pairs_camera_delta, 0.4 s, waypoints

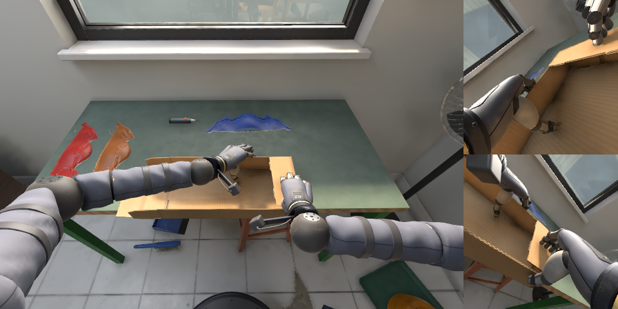R 162 129 627, 13 38 92, 1 -92 38, 75, tips 14 2 125, 21 92 125, 3 91 125, -12 86 122, -27 88 109. L 43 43 753, 28 36 89, -60 79 -13, 89, tips 19 3 124, 21 -100 126, 4 -102 126, -13 -103 122, -27 -101 104. Base. Head 0 50. Camera 1422, 0 -64 -77

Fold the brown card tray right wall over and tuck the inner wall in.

R: position x=-1 y=+4 z=+0 rotation rx=-18.6 ry=+3.3 rz=-8.0 grip=+1 thumb thumb_x=+1 thumb_y=-1 thumb_z=+0 index index_x=+1 index_y=+1 index_z=+0 middle middle_x=+1 middle_y=+2 middle_z=+0 ring ring_x=+0 ring_y=+8 ring_z=+0 little little_x=-1 little_y=+6 little_z=-1 | L: position x=+2 y=+9 z=+8 rotation rx=+0.9 ry=+0.1 rz=+0.3 grip=-1 thumb thumb_x=-2 thumb_y=+1 thumb_z=+0 index index_x=+3 index_y=+5 index_z=+1 middle middle_x=+0 middle_y=+1 middle_z=+0 ring ring_x=+0 ring_y=-1 ring_z=+0 little little_x=+0 little_y=-1 little_z=-1 | base forward=+0 left=+0 turn_left=+0.0 | head pan=-0.8 tilt=+0.0
